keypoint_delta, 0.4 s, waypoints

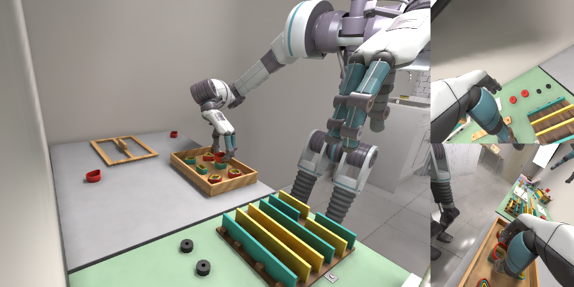R 49 346 847, 0 100 0, 58 0 -82, 41, tips 22 27 153, 34 89 154, 9 89 154. L 228 83 344, 0 100 0, 78 0 63, 119, tips 22 14 152, 30 -130 154, 6 -130 154. Base. Camera 416, 2 34 94, 100 -7 0

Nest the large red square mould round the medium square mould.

R501511500509500488493501513t500509498i500496499m500495499 L500500500 B500500500
